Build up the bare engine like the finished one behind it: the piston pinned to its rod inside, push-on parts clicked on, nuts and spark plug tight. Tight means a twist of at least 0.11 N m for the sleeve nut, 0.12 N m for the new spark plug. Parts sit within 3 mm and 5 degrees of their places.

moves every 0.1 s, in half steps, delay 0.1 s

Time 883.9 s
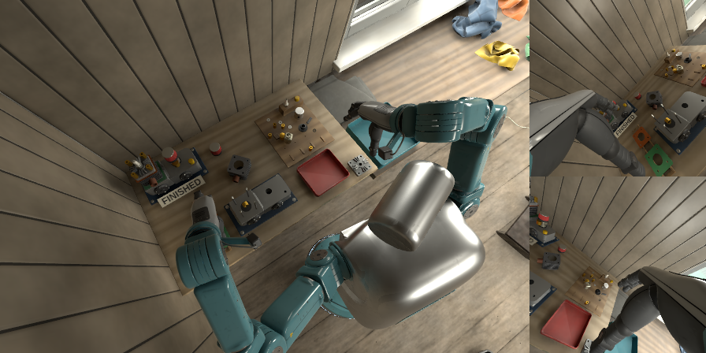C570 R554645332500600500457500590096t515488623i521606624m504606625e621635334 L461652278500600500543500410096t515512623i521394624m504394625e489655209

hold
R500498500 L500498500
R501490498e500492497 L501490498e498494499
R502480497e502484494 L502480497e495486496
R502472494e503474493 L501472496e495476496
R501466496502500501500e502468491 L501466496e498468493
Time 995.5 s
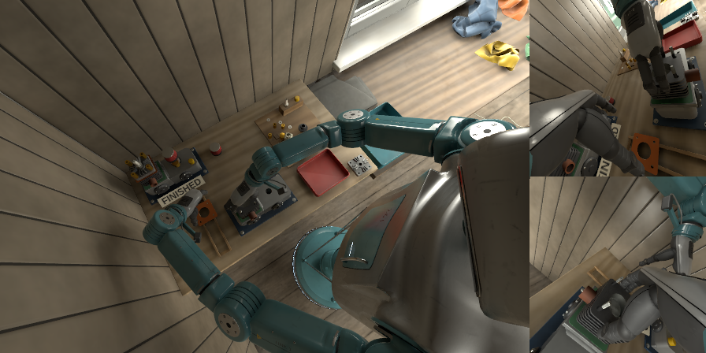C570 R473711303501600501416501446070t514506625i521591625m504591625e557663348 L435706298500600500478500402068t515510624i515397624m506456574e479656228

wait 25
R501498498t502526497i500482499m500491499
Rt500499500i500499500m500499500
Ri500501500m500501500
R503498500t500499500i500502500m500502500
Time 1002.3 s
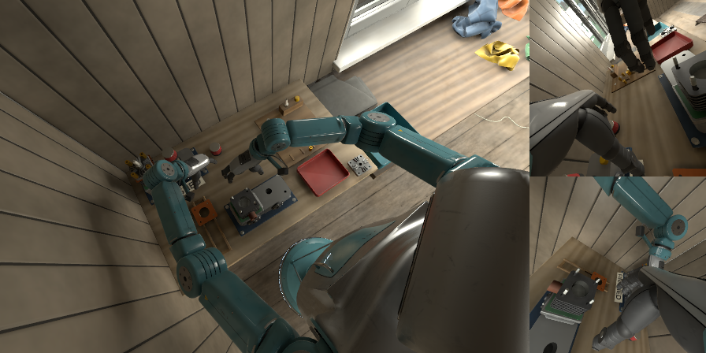C570 R474691322501600500402501479090t515494624i521599625m504600625e567654339 L437706331500600500445500416068t515510624i515397624m506456574e453656250

B505524456
B503517469
B502509484
hold
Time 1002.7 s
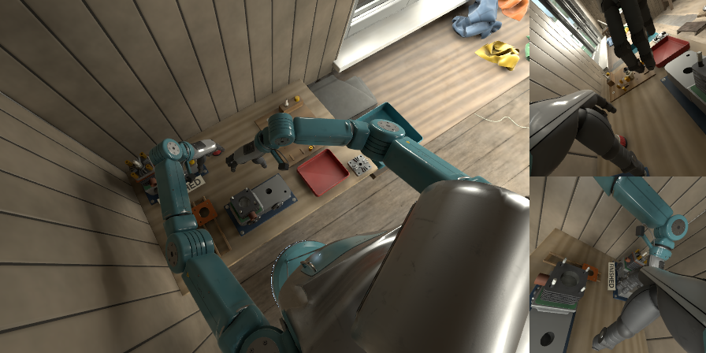C570 R477691329501600500400501493090t515494624i521599625m504600625e571654333 L441706343500600500434500425068t515510624i515397624m506456574e446656260

hold
hold
hold
hold
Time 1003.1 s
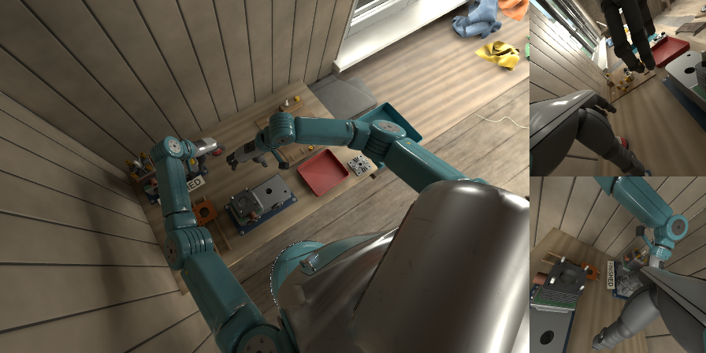C570 R477691330501600500400501494090t515494624i521599625m504600625e571654332 L442706343500600500433500425068t515510624i515397624m506456574e446656261

hold
hold
hold
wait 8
R516504505
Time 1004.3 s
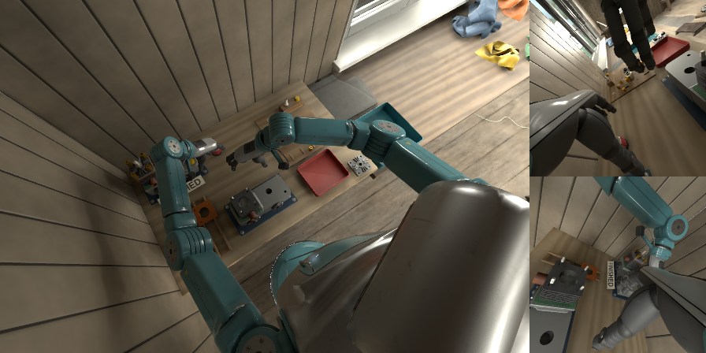C570 R477691330501600500400501494090t515494624i521599625m504600625e571654332 L442706343500600500433500425068t515510624i515397624m506456574e445656261

R537510512500498500500
R566518520
R590524526500496500500
R603528528500494500500
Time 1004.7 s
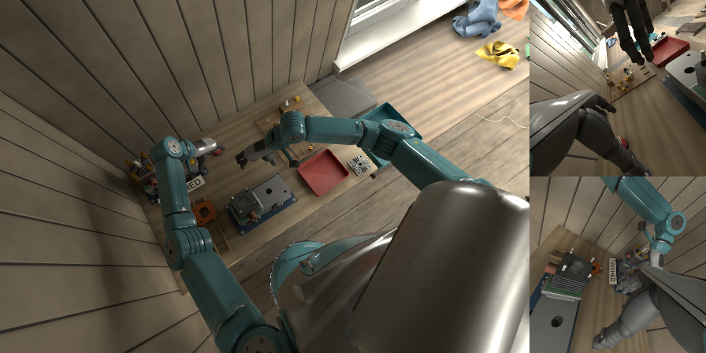C570 R487694333501600501400501493090t515494624i521599625m504600625e579656334 L441706343500600500433500425068t515510624i515397624m506456574e445656261

R606528531500494500500
R605528532499496502500
R605530532498496499500
R605530532498494499500
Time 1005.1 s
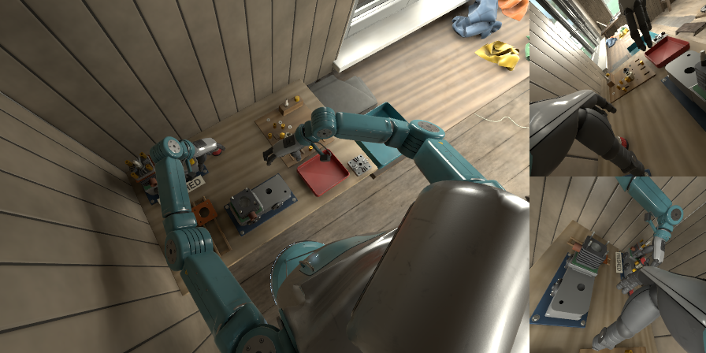C570 R509700339500600501401500489090t515494624i521599625m504600625e601660336 L442706343500600500433500425068t515510624i515397624m506456574e445656261

R599528530
R578522524500496500500
R553514514
R529508508
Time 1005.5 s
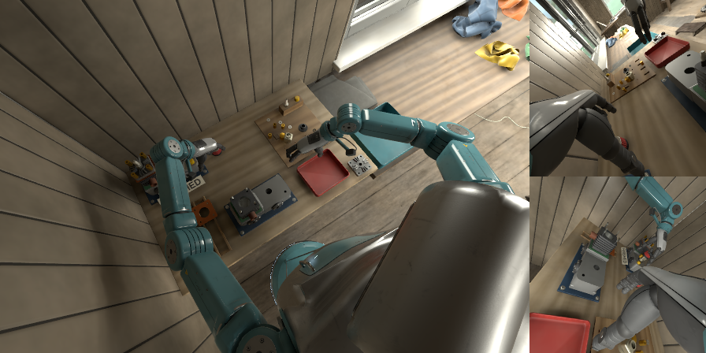C570 R527705345500600500401500486090t515494624i521599625m504600625e619659333 L442706343500600500433500425068t515510624i515397624m506456574e445656261

R516504505
hold
hold
hold
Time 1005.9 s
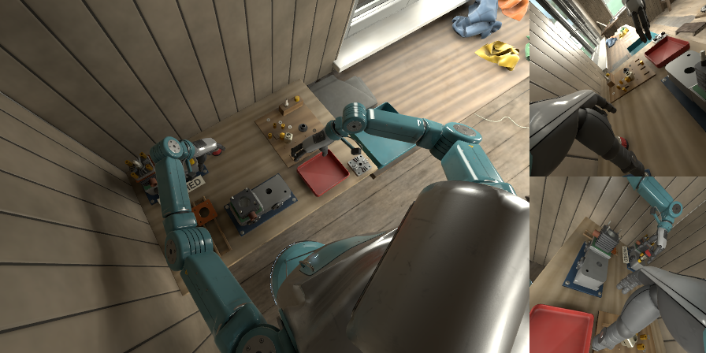C570 R530706346500600500401500486090t515494624i521599625m504600625e623659332 L442706343500600500433500425068t515510624i515397624m506456574e445656261

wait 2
L498506493500502500500
L490522477500508500500
L480546451500514500500e500534474
L470566425501520498500e503552461
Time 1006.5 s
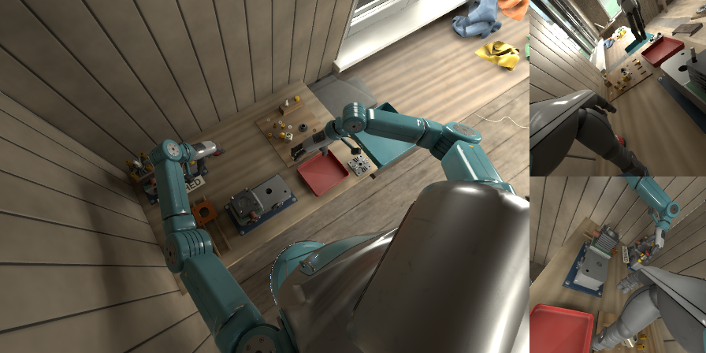C570 R530706346500600500401500486090t515494624i521599625m504600625e623659333 L440709340500600500431500428068t515510624i515397624m506456574e445657260

L464578404501524498500e503558451
L459584391501526498500e504556444
L460582383501524498500e505552443
L465570390500520500500e505544445
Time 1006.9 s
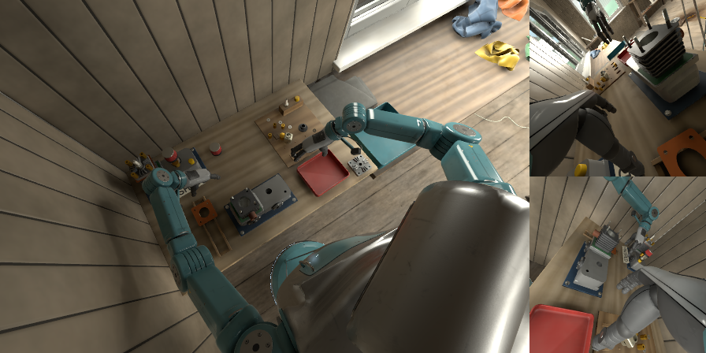C570 R530706345500600500401500486090t515494624i521599625m504600625e623659333 L432725320501600501419502441068t515510624i515397624m506456574e446668250

L473552409500516500500e505532455
L482534439500510500500e504518473
L494516472e502508488
Le500502500
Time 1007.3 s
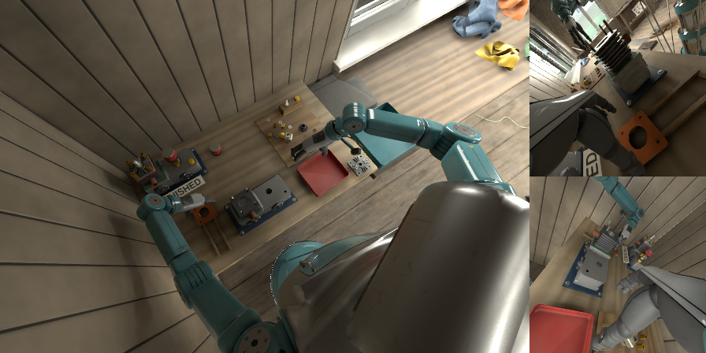C570 R530706345500600500401500486090t515494624i521599625m504600625e623658333 L427735303502600502414502449068t515510624i515397624m506456574e447675240

L500500500
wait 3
Lt500498501i500502501
Li500501501
hold
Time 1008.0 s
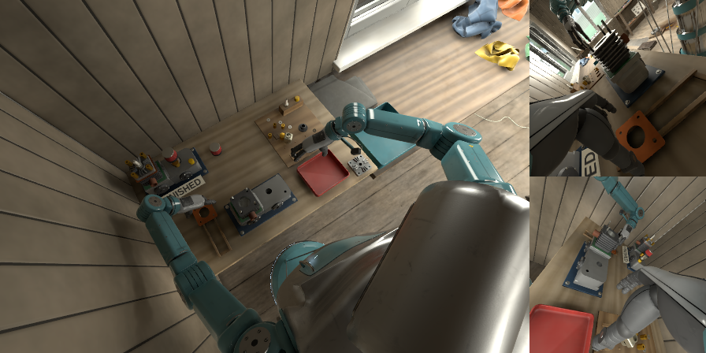C570 R530706345500600500401500486090t515494624i521599625m504600625e623658332 L427735303502600501414502449068t515510624i515397625m506456574e447675240

hold
L501510498
L501522498
L502534497498500499500
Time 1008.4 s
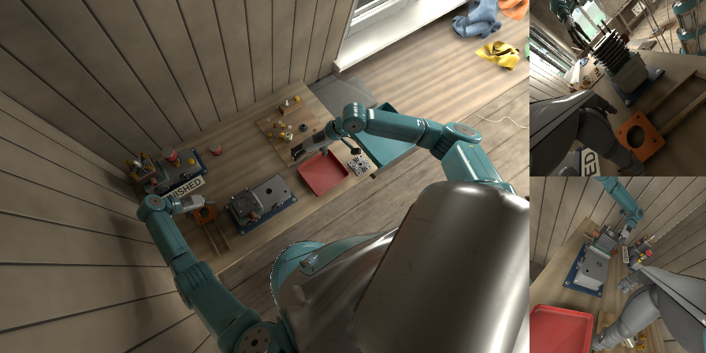C570 R530706345500600500401500486090t515494624i521599625m504600625e623658332 L427736303502600501414502449065t515508624i515400626m506456574e447675240

L501538498
L501534498
L500526500
L500516500
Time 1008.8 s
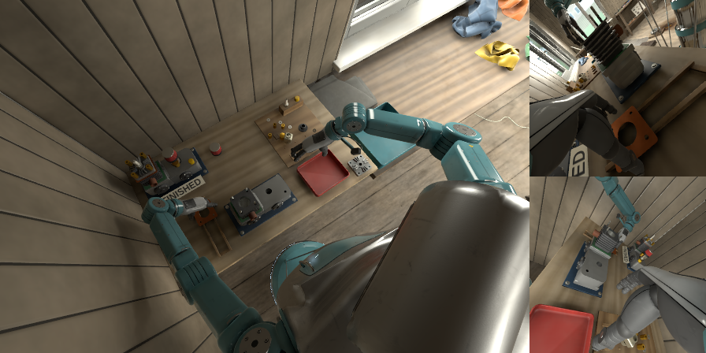C570 R530706346500600500401500486090t515494624i521599625m504600625e623658332 L428743302502600501414502449065t515508624i515400626m506456574e447674243

L499508502
L500504500
L500502500
hold
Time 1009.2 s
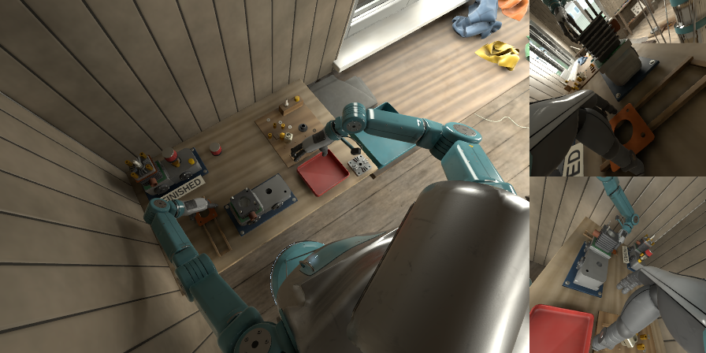C570 R530706345500600500401500486090t515494624i521599625m504600625e623658332 L428745303502600501414502449065t515508624i515400626m506456574e448673244

hold
Lt500497500i500501500
Lt500495500i500503500
Li500502500
Lt500496500i500499499
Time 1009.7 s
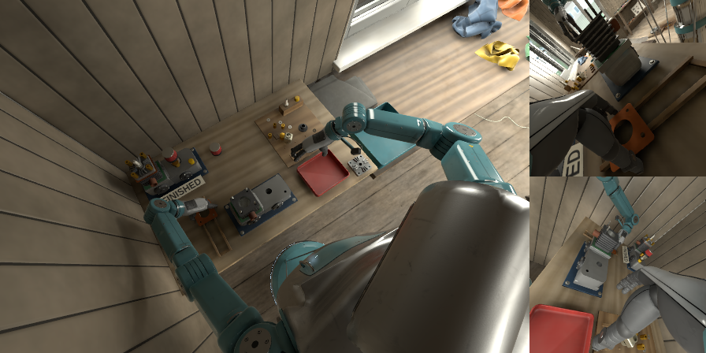C570 R530706345500600500401500486090t515494624i521599625m504600625e623658332 L428745303502600501414502449060t515505625i516404627m506456574e448673244

Lt500495500i500497498
Lt500498500i500492498
Lt500496500i500496499m500500499
Lt500493501i500503501m500500497
Lt500488501i500510502
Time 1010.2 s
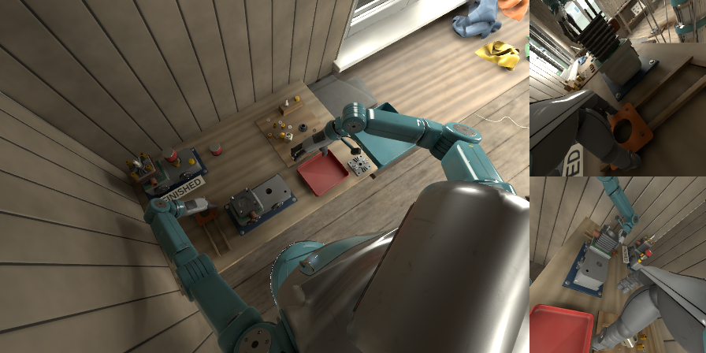C570 R530706345500600500401500486090t515494624i521599625m504600625e623658332 L428745303502600501414502449056t515500624i516403626m506456574e448674244

Lt500489501m500500497
Lm500500497
Lm500500497
Lm500500497
